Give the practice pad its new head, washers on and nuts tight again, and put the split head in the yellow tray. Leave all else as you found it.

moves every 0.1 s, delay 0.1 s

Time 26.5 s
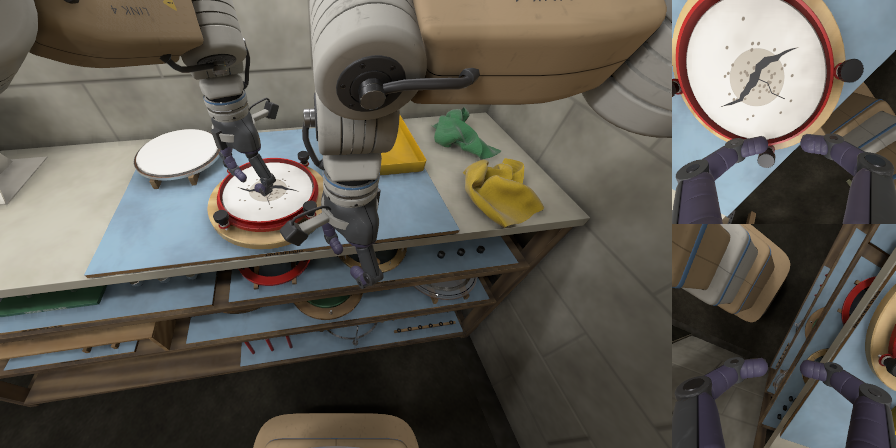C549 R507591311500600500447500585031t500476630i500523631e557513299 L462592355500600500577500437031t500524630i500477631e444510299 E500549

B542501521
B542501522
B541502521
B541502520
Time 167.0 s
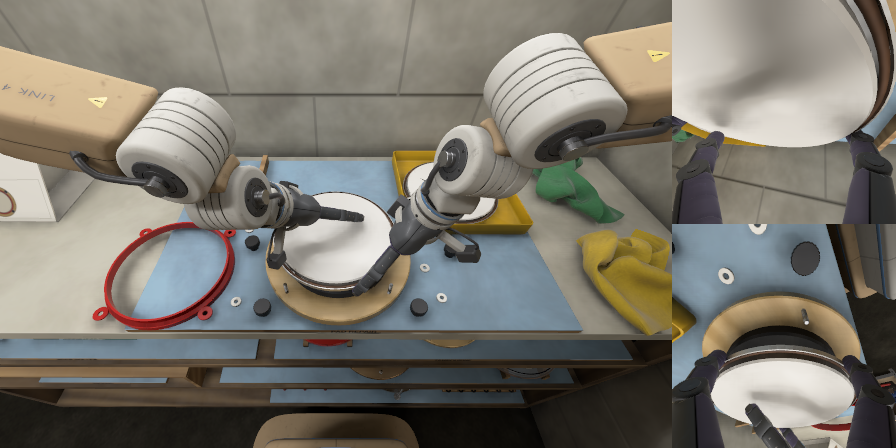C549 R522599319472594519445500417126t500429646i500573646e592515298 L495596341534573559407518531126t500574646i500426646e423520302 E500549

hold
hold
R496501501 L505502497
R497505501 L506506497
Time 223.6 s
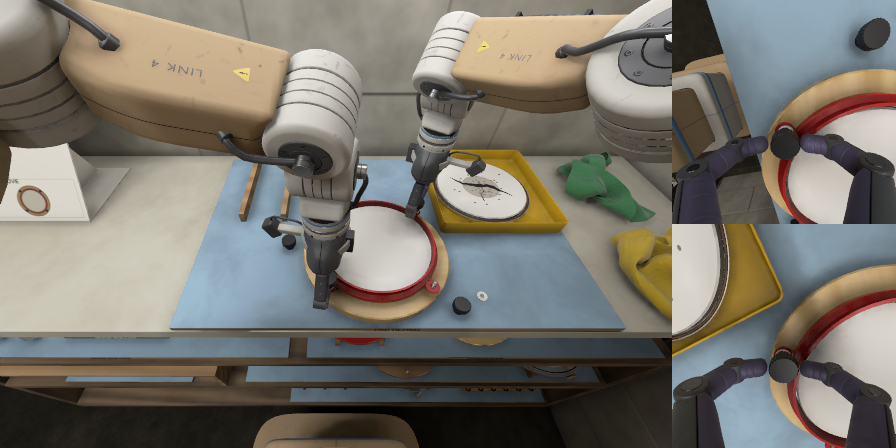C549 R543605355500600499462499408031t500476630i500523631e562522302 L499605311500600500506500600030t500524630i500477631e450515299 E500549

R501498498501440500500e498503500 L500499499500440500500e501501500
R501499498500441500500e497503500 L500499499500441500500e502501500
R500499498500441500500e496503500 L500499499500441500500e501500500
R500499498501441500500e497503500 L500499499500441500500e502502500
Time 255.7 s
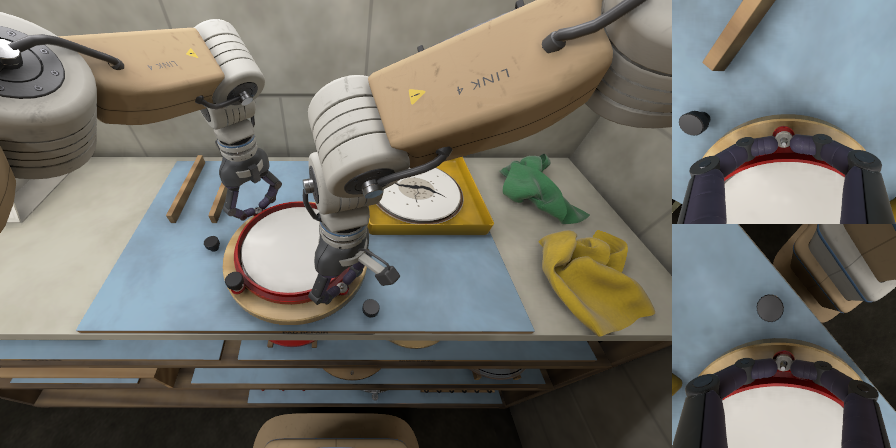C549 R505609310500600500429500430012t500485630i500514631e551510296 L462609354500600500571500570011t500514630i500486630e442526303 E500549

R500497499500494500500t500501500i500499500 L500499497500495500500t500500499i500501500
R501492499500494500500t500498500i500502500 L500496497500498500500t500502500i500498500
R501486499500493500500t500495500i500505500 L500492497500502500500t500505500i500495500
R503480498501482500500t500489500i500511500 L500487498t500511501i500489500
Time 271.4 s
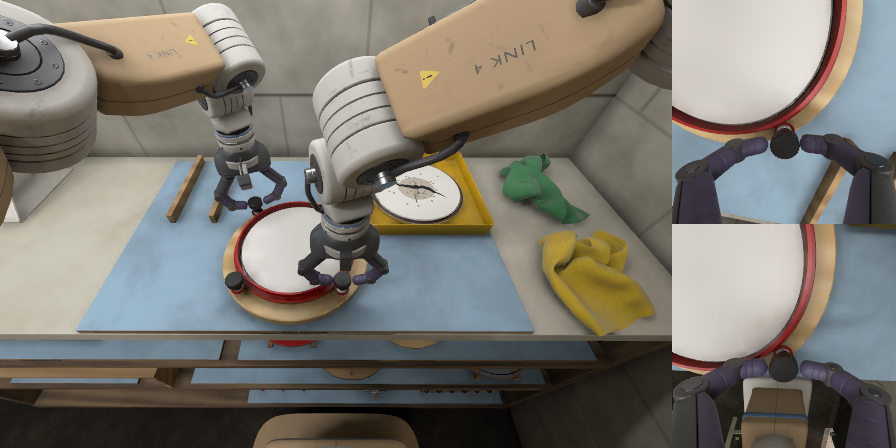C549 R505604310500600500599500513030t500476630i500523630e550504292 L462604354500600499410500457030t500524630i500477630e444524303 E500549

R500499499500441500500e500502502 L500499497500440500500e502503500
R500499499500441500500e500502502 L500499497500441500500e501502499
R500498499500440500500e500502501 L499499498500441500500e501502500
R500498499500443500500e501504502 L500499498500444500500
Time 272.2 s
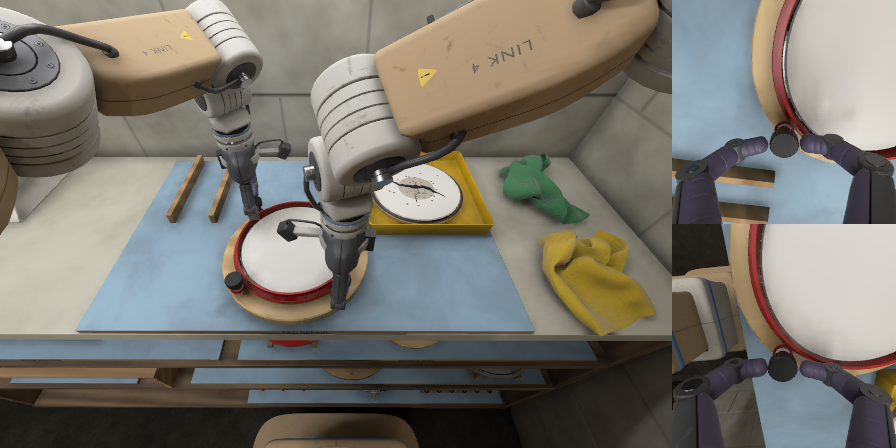C549 R505604310500600500513500599030t500476630i500523630e550504292 L462604355500600500519500402030t500524630i500477630e443525303 E500549

hold
Rt500506500i500495500 Lt500495500i500504500
hold
R501499499500503500500i500495500 L500499497500503500500t500496500i500504500
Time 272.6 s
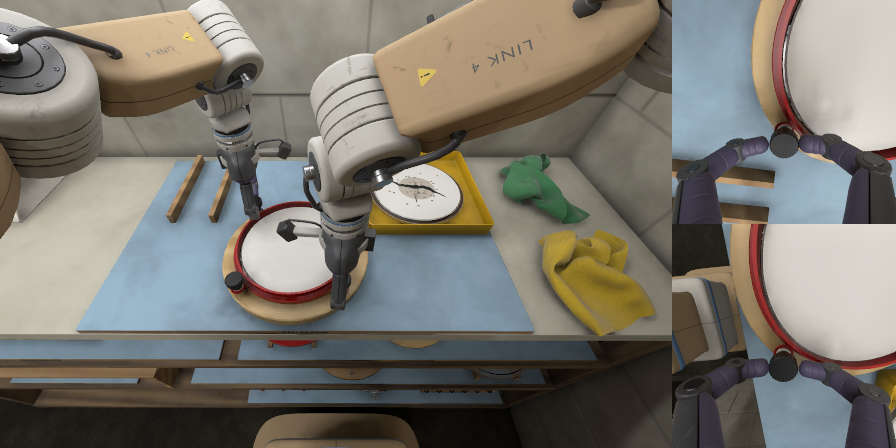C549 R505604310500600500513500599028t500477630i500522630e550504292 L462604355501600500519500402028t500522630i500477630e444525303 E500549

R501499500500512500500t500498500i500499500 L500499497500512501500t500502500i500501500
R501499500500524500500t500501498i500495497 L500499497500524501500t500499499i500504499
R501499499500540500500t500505497i500491495 L500499498500540500500t500496497i500508496
R500499498500553500500t500508496i500489494 L500499497500553499500t500493496i500512494
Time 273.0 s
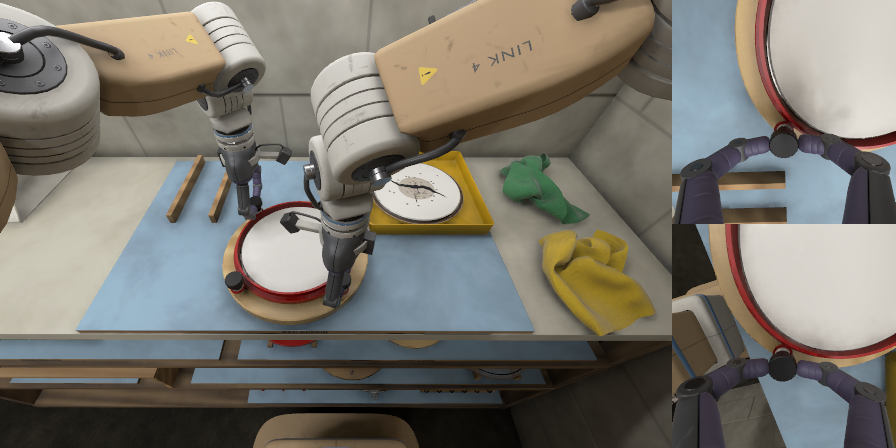C549 R505604310500600500538500593023t500479630i500518630e551505293 L462604355500600500493500400024t500521630i500480630e444525303 E500549

R500499499501559500500t500507497i500490495 L500498497500559500500
R500499499501559500500t500508497i500489495 L500498497500559500500t500493497i500511495e501495499
R500499499500560500500 L501498497500559500500e502502501
R500499499500560500500i500488495 L501498497500559500500i500512495e503504501
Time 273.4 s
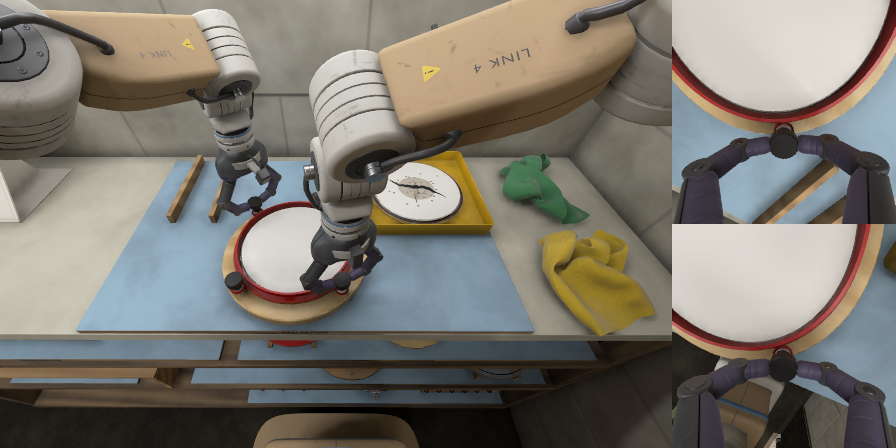C549 R505605310500600500595500531022t500480629i500518630e553510296 L462605354500600500419500441021t500519629i500481630e442521302 E500549

R501499499500559500500 L501498497500560500500e502503501
R501499499500560500500e501509504 L501498496500561500500e502502500
R500499499500561500500e499506502 L500499496500560500500e502502500
R500499499500561500500e498502500 L500499496500560500500e502501500
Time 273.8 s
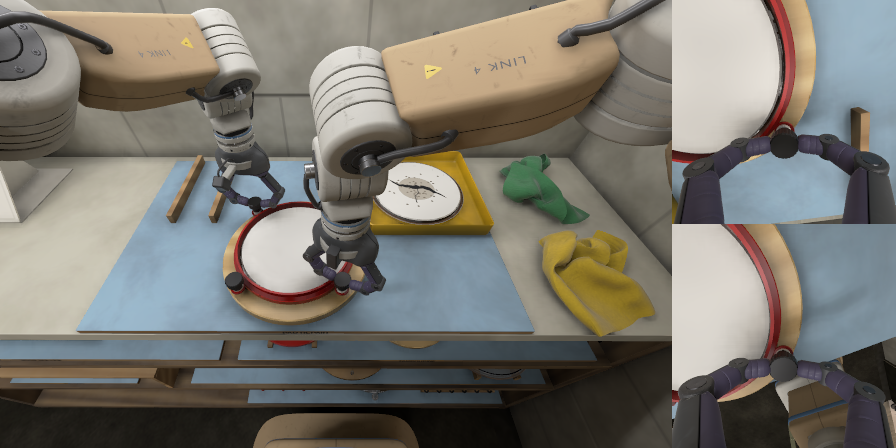C549 R505605310500600500584500446022t500480630i500519630e555515298 L462605354500600500403500526021t500520629i500482630e442521302 E500549

R500500499500560500500e498502500 L500498496500560500500e502502500
R500500499500559500500e498501500 L500499497500559500500e502503500
R500499499500560500500e498501500 L500499497500560500500e502503500
R500500499500560500500e498502500 L500498497500560500500e502503501
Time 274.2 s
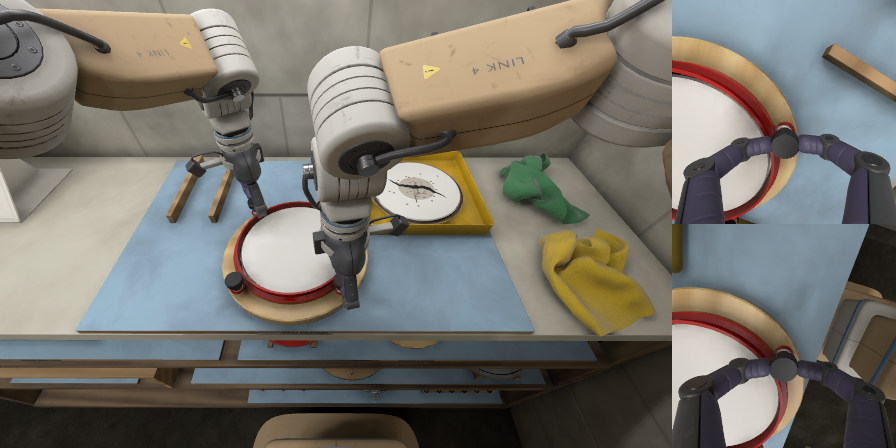C549 R505604310500600500510500400022t500480630i500519630e555515299 L462605354500600500460500592021t500520629i500482630e442521302 E500549

R500500499500560500500e498501500 L500499497500560500500e502503501
R500499499500561500500e499503501 L500499497501560500500e500504501
R500500499500560500500e499501500 L500499497501559500500
R500500499500559500500e499501500 L500499497500559500500e503502500
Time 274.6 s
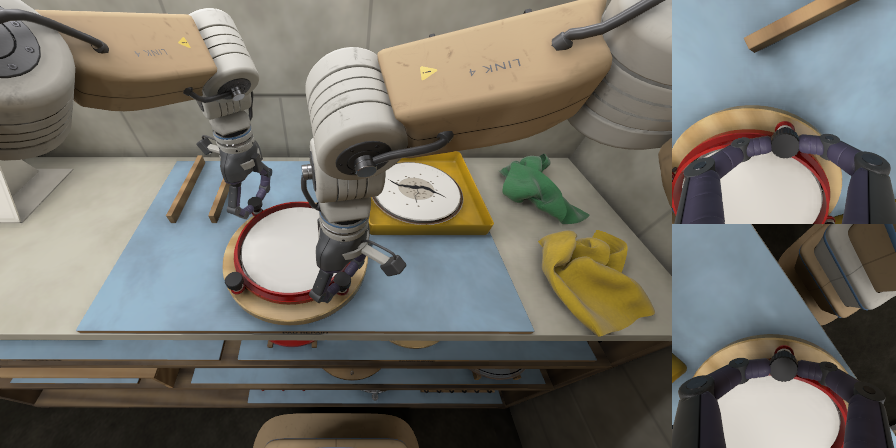C549 R505605310500600500428500430022t500480630i500519630e554516299 L462605354500600500546500589021t500520629i500482630e441521302 E500549

R500500499500560500500e499502500 L500498497500561500500e504504501
R500500499500559500500e500502500 L500499498500560500500e504503501
R500500499500561500500e500503501 L500499497500561500500e504504500
R500500499500560501500e500500500 L500498497500560500500
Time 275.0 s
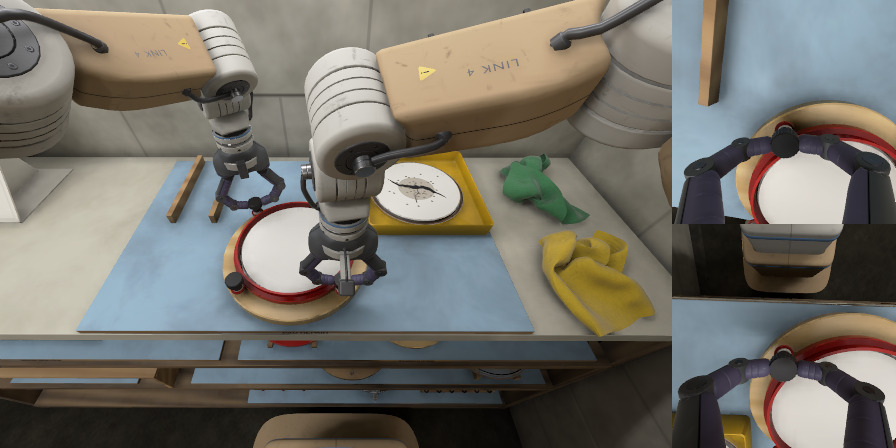C549 R505605310501600500401501512022t500480630i500518630e554515298 L462605354500600500598500519021t500520629i500482630e441520302 E500549

R501500499500561501500 L500499498500560500500
R501500499500557500500 L500499497500556500500
R501499499499536500500 L500499497500535500500
L500499497500514500500
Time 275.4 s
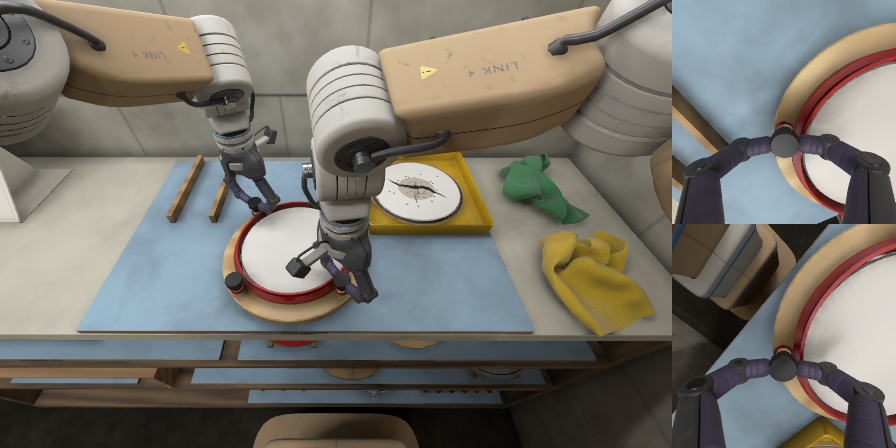C549 R505605310500600500442500581022t500480630i500518630e555517299 L462605354500600500581500441021t500520629i500482630e442518302 E500549

hold
R500500499501500500500
hold
hold
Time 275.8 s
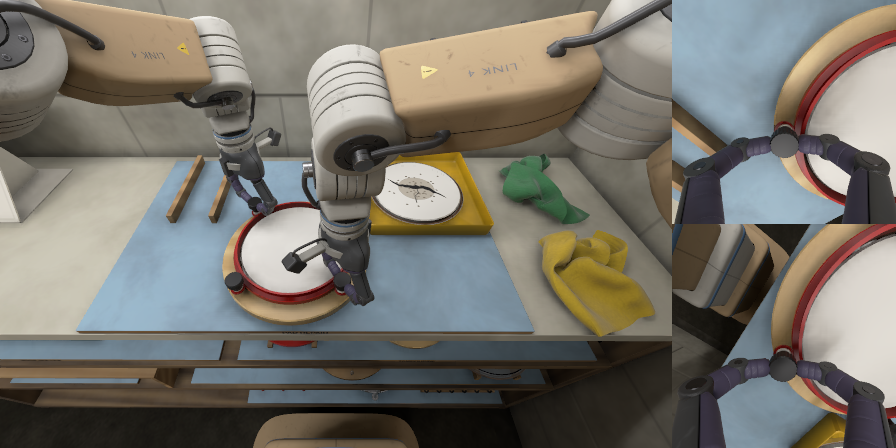C549 R505605310500600500446500584022t500480630i500518630e555518300 L462605354500600500577500436021t500520629i500482630e442517301 E500549

R500499499 L500499498500500500500
hold
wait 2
L500499498500500500500
hold
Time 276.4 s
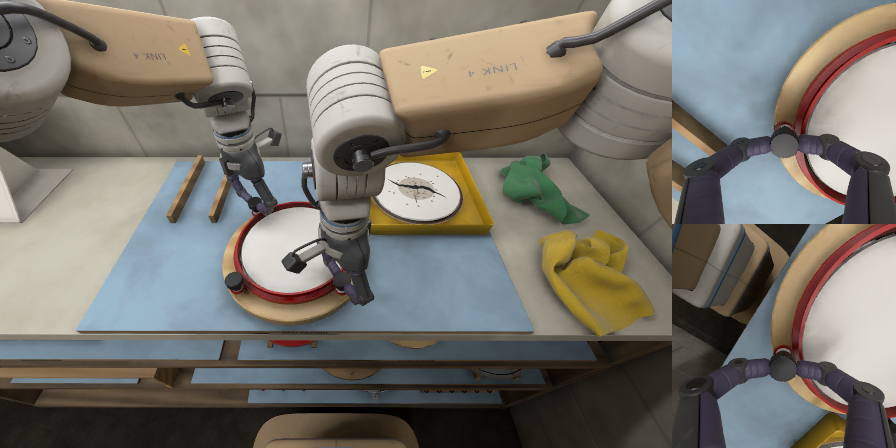C549 R505605310500600500446500584022t500480630i500518630e555518300 L462605354500600500577500436021t500520629i500482630e442517301 E500549

hold
hold
Ri500489495 L500499498500499500500t500493497i500510495
R501499499500497500500t500504499i500494498 L500499498501495500500t500497499i500505498
R501500499500492500500t500499500i500500501e499495498 L500499497501491499500t500501500i500500501
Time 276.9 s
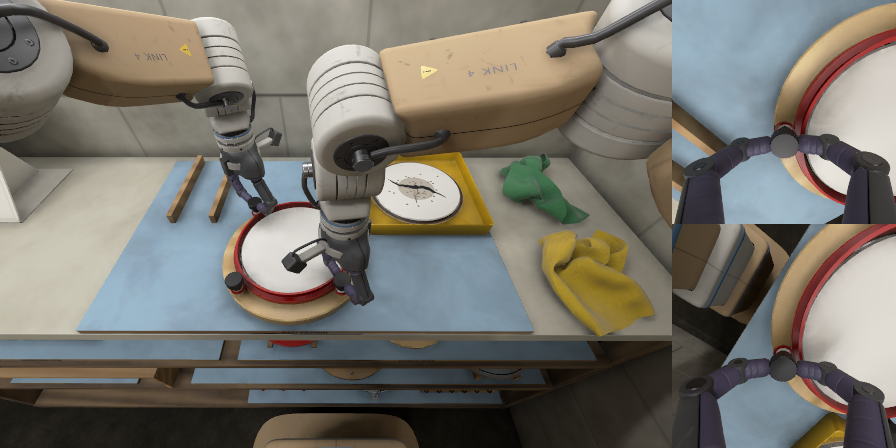C549 R505605310500600500446500584022t500480630i500518630e555518300 L462605355500600499577500436021t500520629i500482630e442517301 E500549

R501500499500484500500t500497500i500502500 L500499497500483499500t500503500i500498500
R501499499500475500500t500496500i500504500e497491496 L500499497500474500500t500504500i500497500
R501499498500460500500 L501499498500460500500e503515504
R500499498500448500500t500499500 L501498498500448500500t500501500
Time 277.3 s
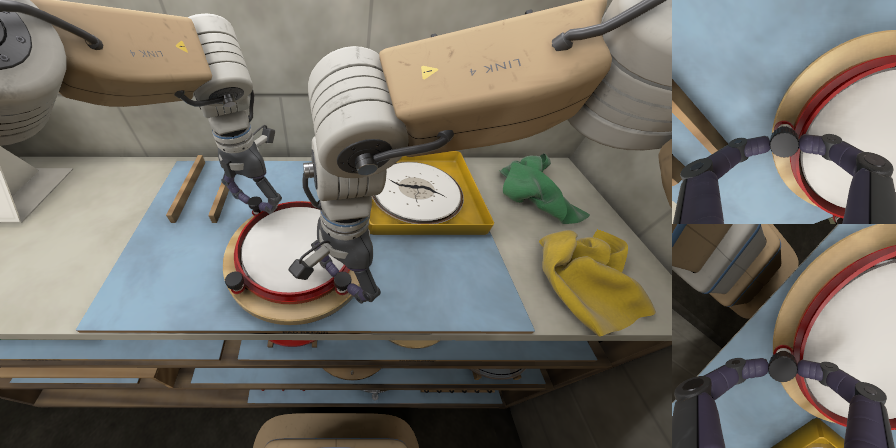C549 R505605310500600500428500569027t500477630i500520631e554515298 L462605354500600500590500457026t500523629i500479631e441518302 E500549

R500499499500441500500i500502500 L500499497500441501500i500499500
R501499499500440500500 L500499497500440501500i500499500
R501498498500441500500 L500499497500441500500i500499500e505509501
R500498498500440500500 L500499497500440500500i500499500e505504499
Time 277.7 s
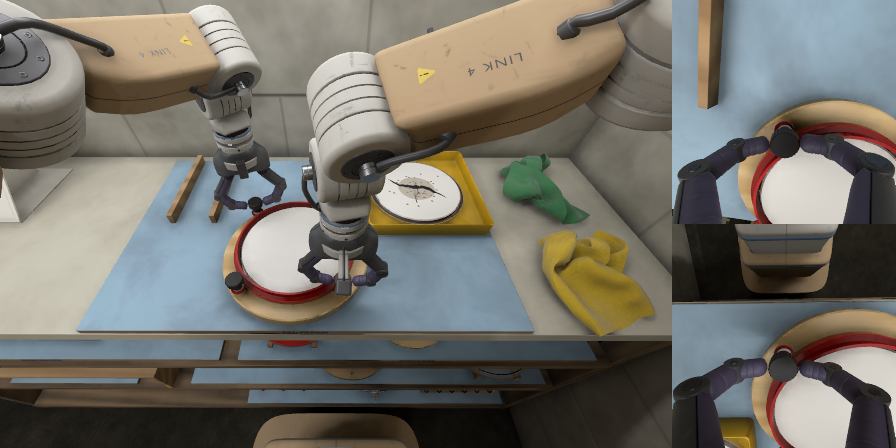C549 R505605310500600500400500495031t500476630i500523631e553511296 L462605354500600500593500536029t500524629i500478630e442524303 E500549

R500499498500440500500 L500498497500440500500e504502499
R501499499500441501500 L501498497500441500500t500500501e504503500
R502498499500440501500 L501499497500441500500e504502499
R502498499500441500500e497496497 L501499497500441501500e505502500
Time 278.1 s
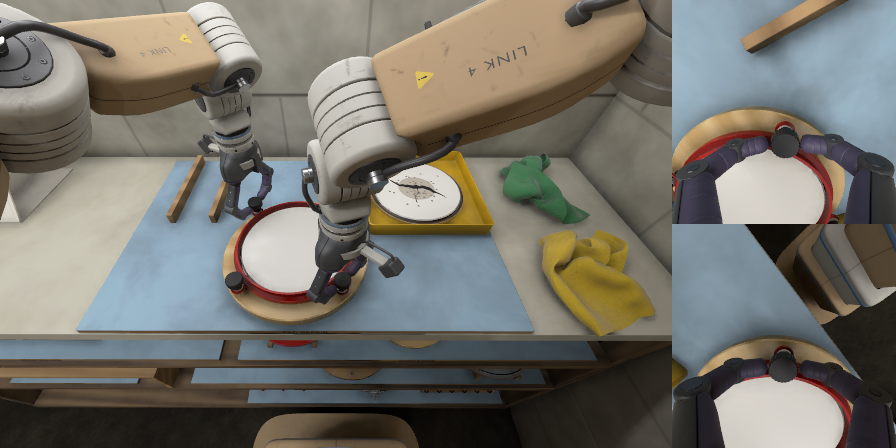C549 R505605310501600500433500426031t500476630i500523631e551506293 L462605354500600500540500592030t500524629i500477631e442524303 E500549

R501499498500440500500e499501500 L500499497500440500500e506503500
R500499499500439500500e501503502 L500498498500439500500e505503500
R501499499501441500500e501502501 L500499498500441500500e504503500
R501499499501441500500e500500500 L500499497500441500500e504503500
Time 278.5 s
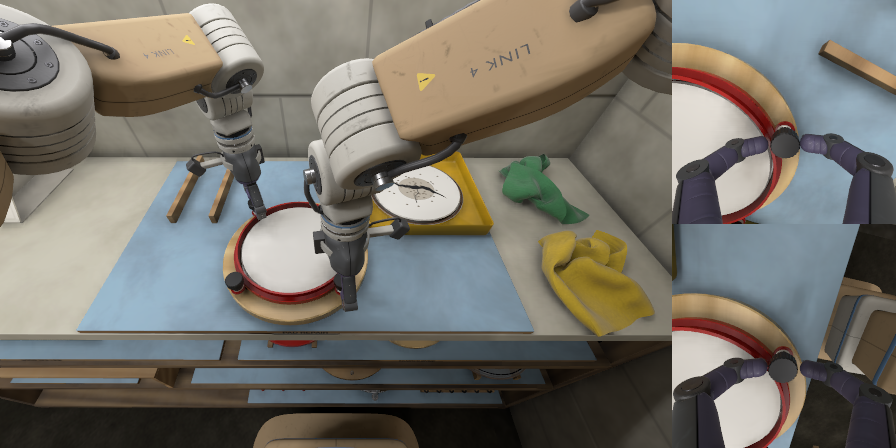C549 R505605310500600500526500403031t500476630i500523631e550504292 L462605354500600500445500584030t500524630i500477631e443524303 E500549

R501498499500441500500e500501501 L500498497500441500500e504502500
R501498499500439500500e501502502 L500499497500439500500e503502499
R501499499500441501500 L500499498500441500500e504503500
R500499500500440501500e500501500 L500499498500440500500e504502500
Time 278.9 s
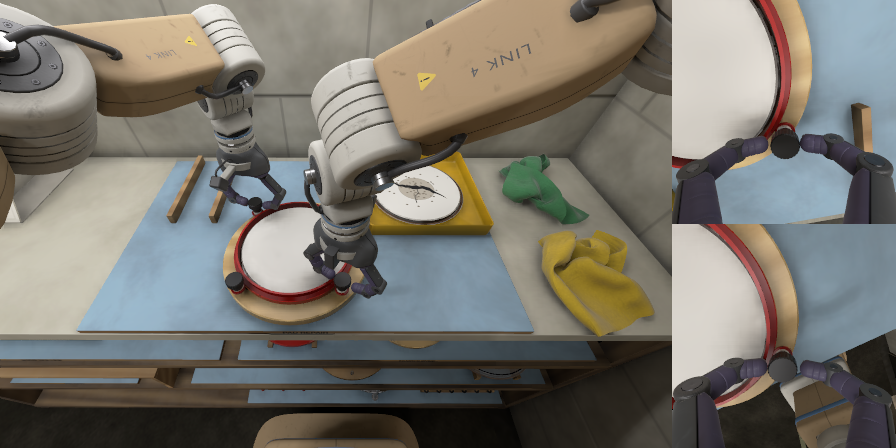C549 R506605310500600500591500458031t500476630i500523631e550504292 L462605354500600500401500511030t500524630i500477631e443525303 E500549

R500499499500440500500e501504503 L500499497500440500500e503503499
R501499499501441500500e500504502 L500499498500440500500e503504500
R501499500501441500500e499501500 L499498498500440500500e503503500
R500499499500440500500e499502501 L500498497500440500500e502503500
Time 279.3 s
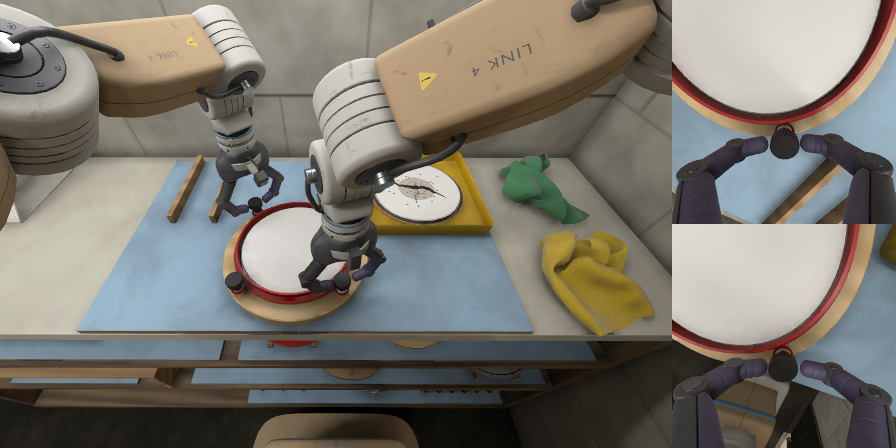C549 R505605310500600500590500544031t500476630i500523631e551504292 L462605355500600500429500430030t500524630i500477631e444525303 E500549

R500498499500441500500 L500498497501441500500e500502500
R500499499500444500500e499501500 L499500497500444500500e503505500
R500499499500465500500 L499499497500466500500
R501499499 L500499498500487500500
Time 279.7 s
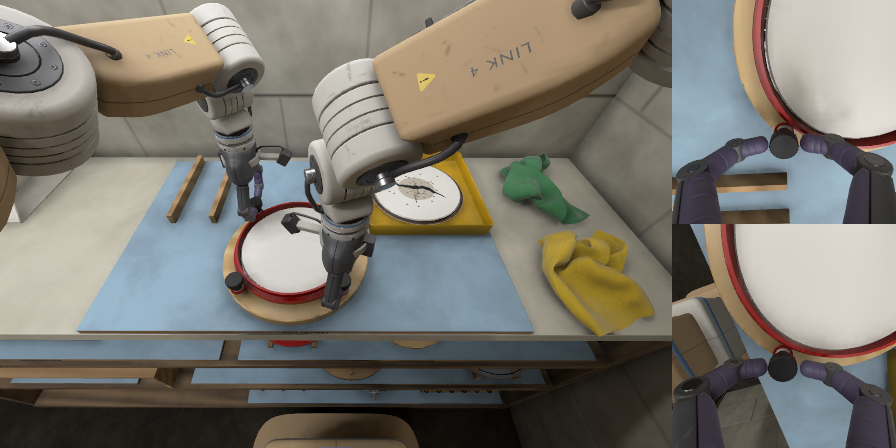C549 R505605310500600500525500597031t500476630i500523631e550504292 L462605355500600500507500400030t500524630i500477631e444525303 E500549

R501498499500498500500
hold
hold
hold
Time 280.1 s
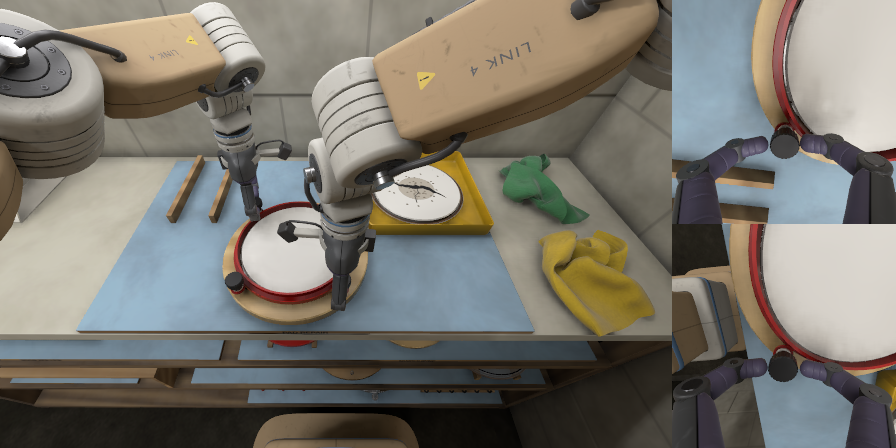C549 R505605310500600500513500599031t500476630i500523631e550504292 L462605355500600500519500402030t500524630i500477631e444526303 E500549

hold
L499499496
L499499495
hold
hold
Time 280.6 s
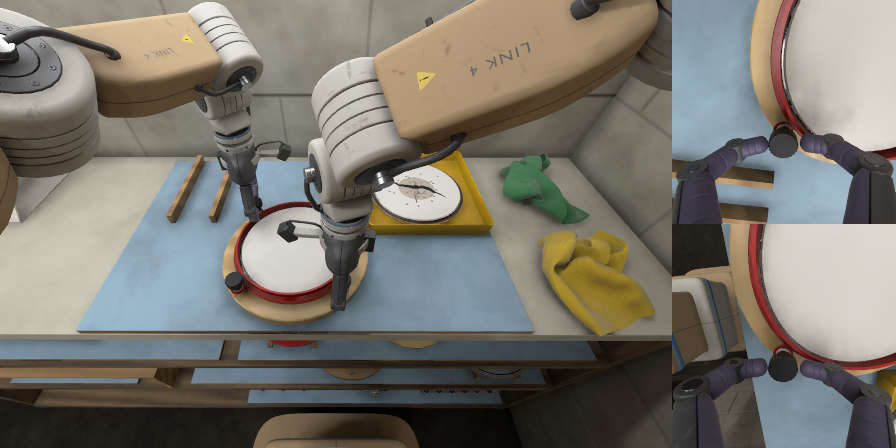C549 R505605310500600500513500599031t500476630i500523631e550504292 L462605354500600500519500402030t500524630i500477631e443525303 E500549

hold
Rt500506500i500495500 Lt500495500i500505500
R501499499500503500500 L500499497500503500500
R501499499500512500500i500495500 L500499497500512500500t500496500i500505500
R501499499501524500500t500498500i500499500 L500499497500524500500t500502500i500501500
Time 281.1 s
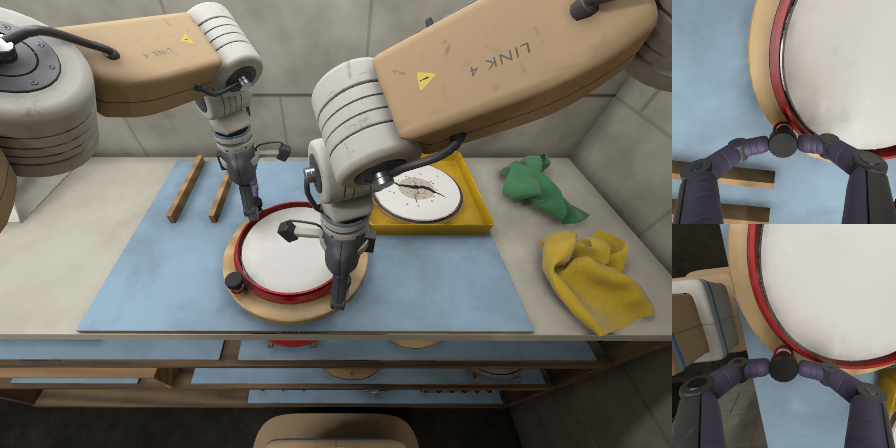C549 R505605310500600499517501599024t500479630i500520631e550504292 L462605354500600500515500401024t500520630i500479631e443525303 E500549

R501499499501540500500t500501499i500496498 L501499497500540500500t500499498i500505497
R500499499500553500500t500505497i500491496 L501499497501553500500t500496497i500510495
R500499499500560500500t500508496i500489494 L501498497500559500500t500493496i500513493
R501499498500561500500 L501498496500561500500e502497499
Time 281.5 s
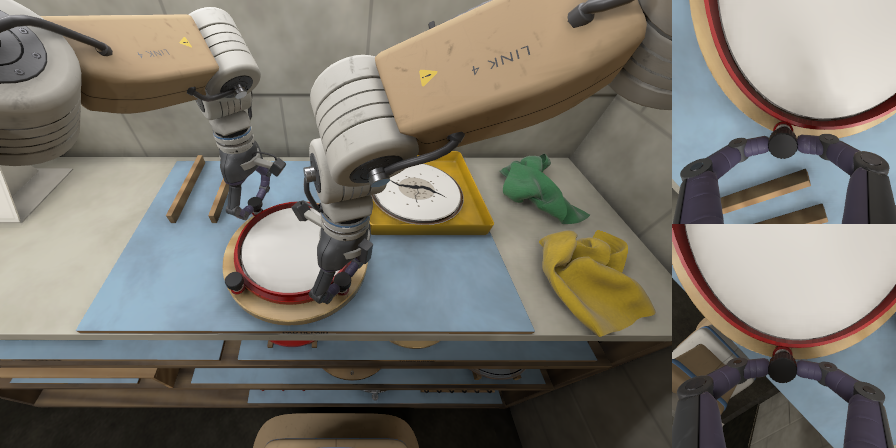C549 R505605310500600500573500569022t500479630i500518630e552507294 L462605354500600500453500412022t500519629i500480630e442522303 E500549

R501498498500559500500t500508497i500489495 L501498496500560500500i500514494e502501500
R501498498500561500500 L501498496500561500500t500495498e501502501
R501498498500561500500 L501498495500561500500e502504501
R501499498500560500500i500488495 L501498495500560500500i500513494e502504501
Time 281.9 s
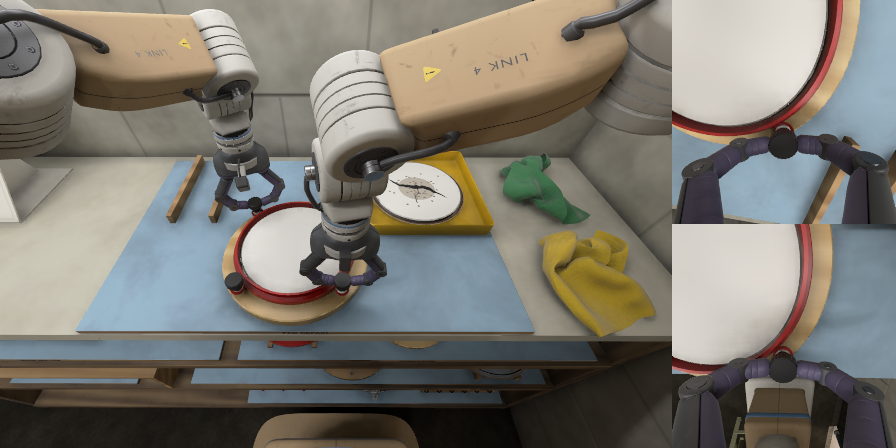C549 R505605310500600500599500487021t500480630i500518630e554512297 L462605354500600500402500481021t500519629i500481630e442521302 E500549

R500499498500561500500e499507502 L500499496500561500500t500494497e503503500
R500499499500559499500e498503500 L500499496500559500500e503502500
R500499499500560499500e497502500 L500499496500560500500e502502500
R500499499500561500500e498501500 L499499496500561500500e502502501
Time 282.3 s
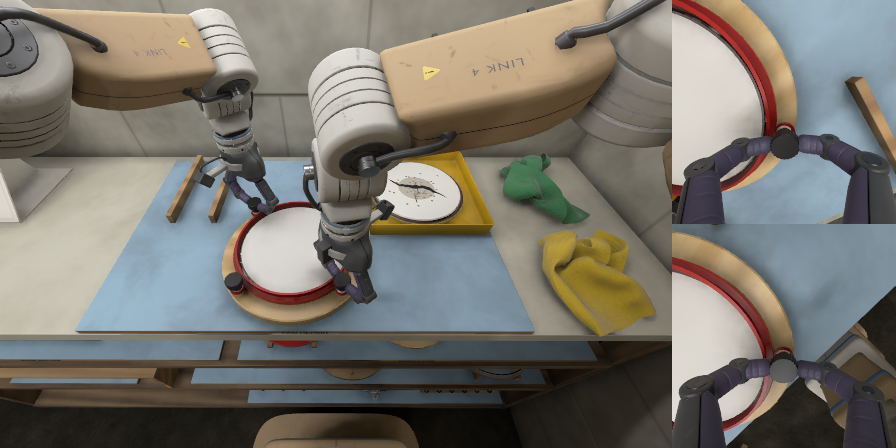C549 R505605310500600500552500414021t500480630i500518630e555515298 L462605354500600500424500565021t500520630i500482630e441521302 E500549

R500499499500560500500e499502501 L499499497500560500500i500510495e502503501
R500499499500561500500e499501500 L499499497500561500500e502504501
R500499499500560500500e499502500 L499499497501560500500e501503500
R500499499500561500500e499501500 L499499497501561500500e501502500
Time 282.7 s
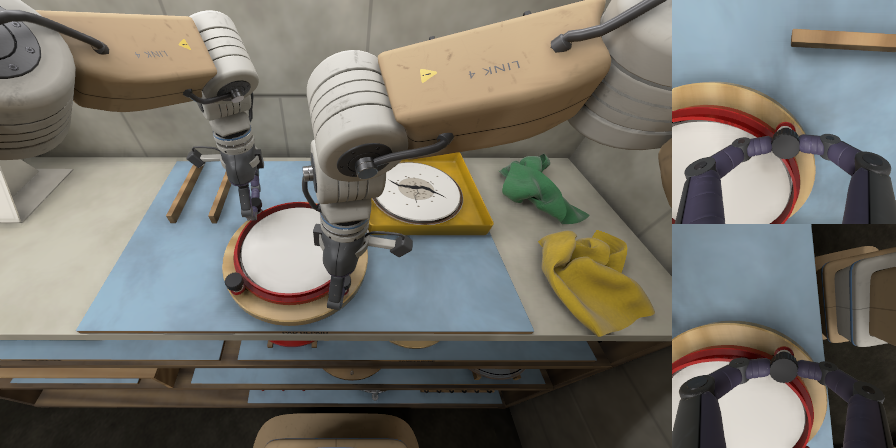C549 R505605310500600500466500406021t500481630i500518630e554516299 L462605354500600500503500600021t500521630i500483630e441521302 E500549

R500499499500561500500e499501500 L499499497500561500500e502503501
R500499499500560500500e499502500 L500499497500560500500e503504501
R500499500500560500500e499501500 L500499497500560500500e502504501
R500499500500560500500e500502501 L500499497500560500500e502503500
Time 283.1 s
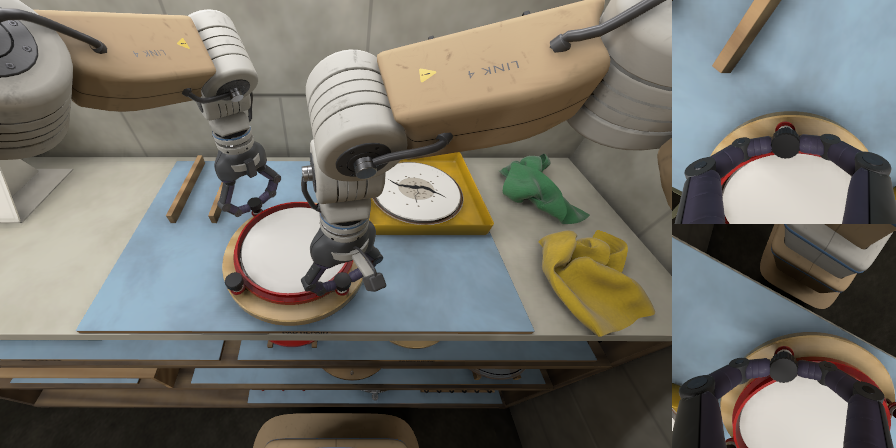C549 R505605310500600500405500468021t500481630i500518630e554516299 L461605354500600500580500560021t500521630i500483630e441521302 E500549

R500499500500560500500e500501500 L500499497500561500500e502502501
R501499500500560501500e501501501 L500499497500560500500t500491496e502502500
R501499500500561500500e501502501 L500499497500561500500
R501499500500557500500 L500499497500556500500
